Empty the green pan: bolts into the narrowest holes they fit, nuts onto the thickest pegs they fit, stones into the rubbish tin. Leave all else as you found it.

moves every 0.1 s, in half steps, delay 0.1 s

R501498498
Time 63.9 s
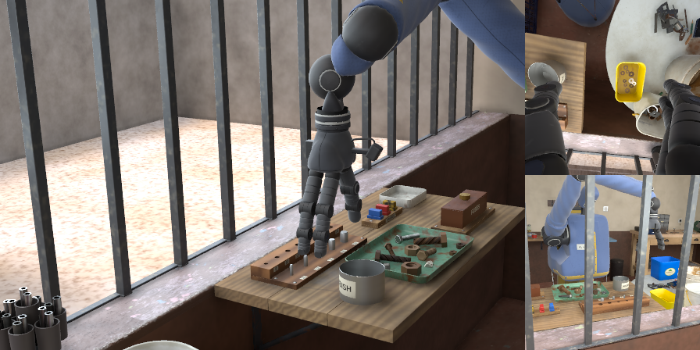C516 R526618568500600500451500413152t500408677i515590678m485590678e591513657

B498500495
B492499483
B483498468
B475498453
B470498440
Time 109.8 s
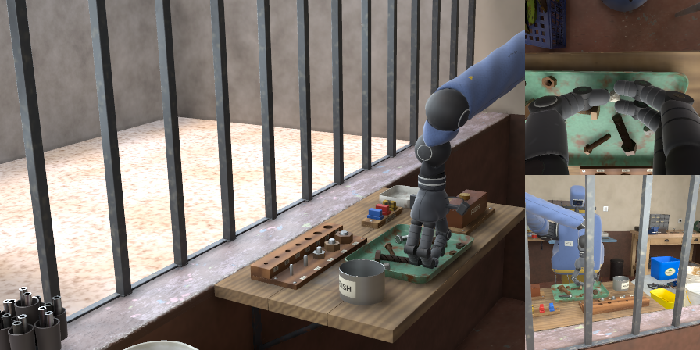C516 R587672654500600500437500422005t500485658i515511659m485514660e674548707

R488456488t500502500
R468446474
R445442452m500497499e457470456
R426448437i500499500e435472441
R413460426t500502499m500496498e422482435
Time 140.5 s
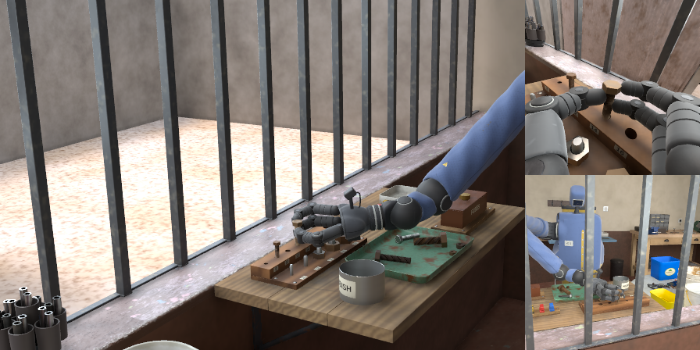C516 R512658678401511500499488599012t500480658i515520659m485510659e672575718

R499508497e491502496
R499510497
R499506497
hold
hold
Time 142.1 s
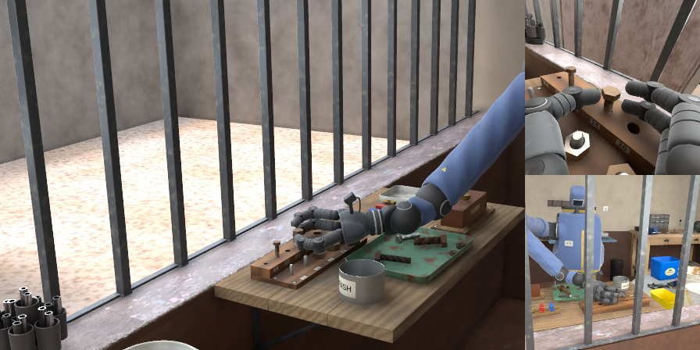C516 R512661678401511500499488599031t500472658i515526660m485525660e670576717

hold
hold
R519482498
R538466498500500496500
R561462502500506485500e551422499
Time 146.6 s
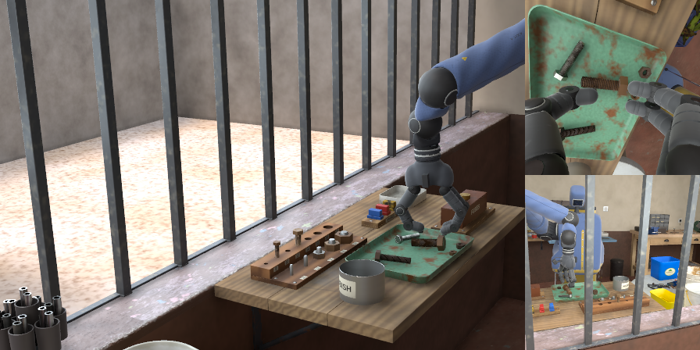C516 R594664681508600496592491462040t500468658i515530660m485530660e687538707

R503496495505594504500e525530527
R503498495505594503500
R502500496505592503500
R502500496504592502500e511526518
R503500497504592500500
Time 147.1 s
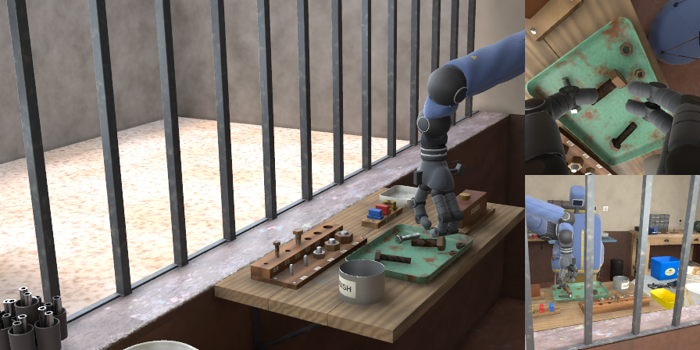C516 R595664681501600497524497403040t500468658i515530660m485531660e693545714

R500498496504586500500e498500499
R500502496504568500500e494482489
R500502496504546500500
R502500496503524499500
R501500498500508500500
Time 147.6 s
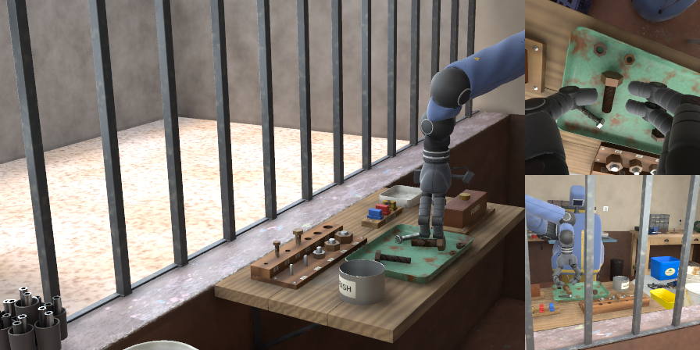C516 R595665680500600500464500407040t500468658i515530660m485531660e693544713

hold
hold
R500504500500514500500
R501512503500530500500e499514506
R500520504500536500500
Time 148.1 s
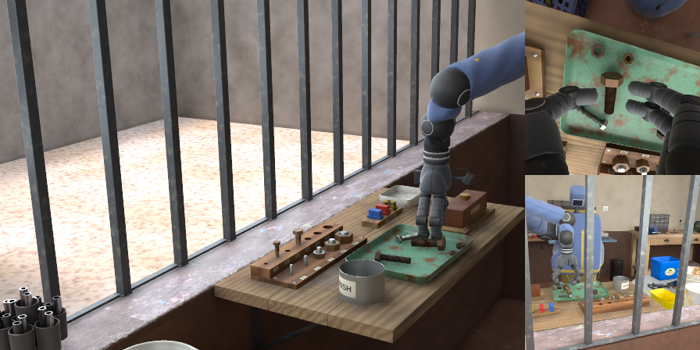C516 R595665681500600500459500409040t500468658i515530660m485531660e693546714

R501522503500534500500
R500526500500524500500
R501526498
R499522497
R499516497
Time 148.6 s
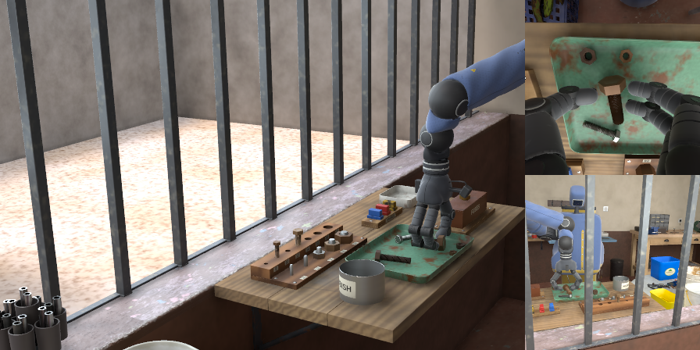C516 R596672682500600500439500421040t500468658i515530660m485531660e692551716

hold
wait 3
R499500497
Rt500505500i500496500m500496500
Rt500506500m500495500
Ri500496500
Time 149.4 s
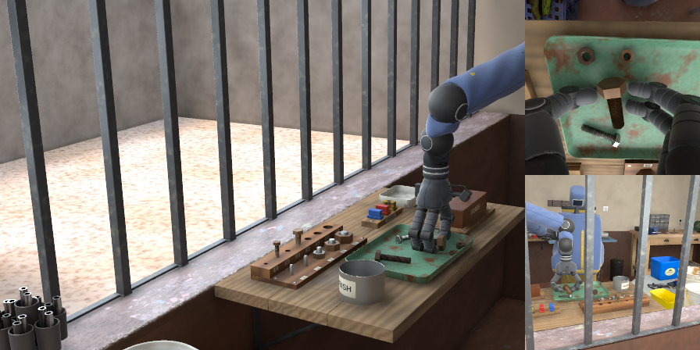C516 R595674682500600500439500421040t500468658i515530660m485530660e692552717

Rt500503500i500496500m500496500
R501500498i500496501m500496501
Rt500502501i500500501m500496501
Rt500499500i500499500m500499500
Rt500501499i500498499m500499499
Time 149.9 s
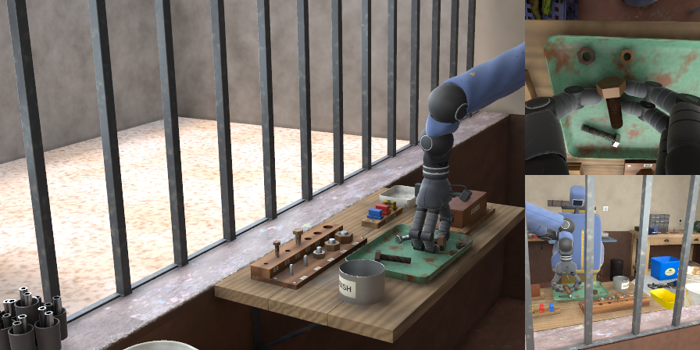C516 R595674682500600500439500421028t500474658i515525660m485524660e692552717

Rt500504497i500495498m500497498
Rt500505497i500495498m500496498
Rt500506497i500494498m500494498
Rt500503500i500496500m500497500
Rt500501500i500497500m500499500
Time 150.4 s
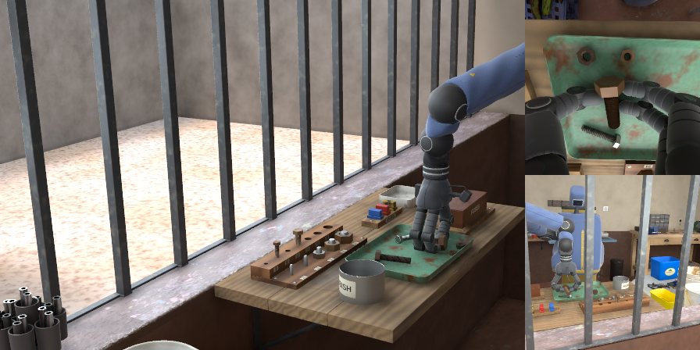C516 R596675682500600500439500421020t500478656i515521658m485520658e692553717

Rt500502500m500499500
hold
R499494497500498500500t500504499i500496499m500497499
R492470498500490500500
R482442501500476500500i500495499
R463422503502448501500t500505498m500496499e487448467
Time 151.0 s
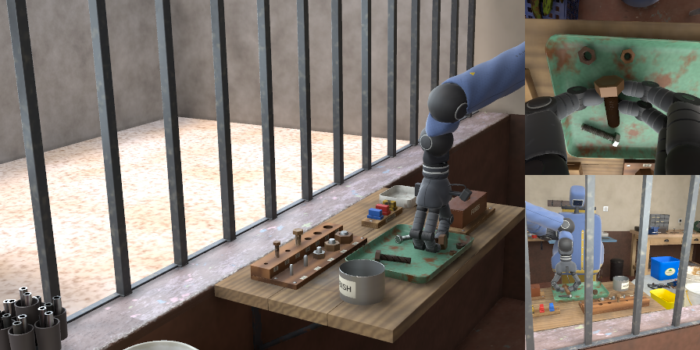C516 R595673682500600500441499419019t500478657i515521659m485519659e692552717

R446418506502424501500e472442456
R437430508501412498500t500506498i500495498e460448453
R436446510501410498500t500507497i500494497m500495498e456456453
R435458512500408500500e456462453
R436464510499408502500t500507497i500493497m500494498e454466452
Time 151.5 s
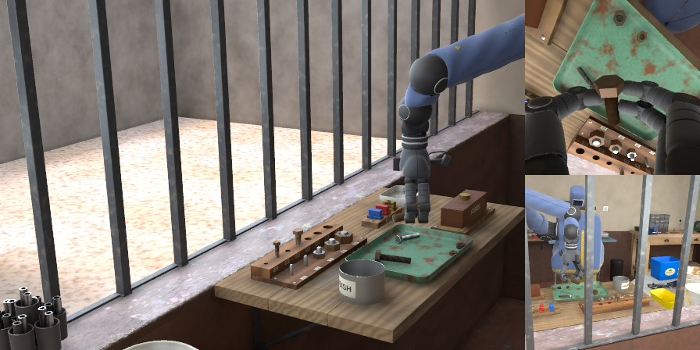C516 R582655684500600500502500400018t500479658i515520660m485519659e685538706

R437470508502408501500e451472453
R436476510502408501500e448474450
R436482510502406501500e442476444
R434486509504406500500e438476438
R435488507514406498500e430472423
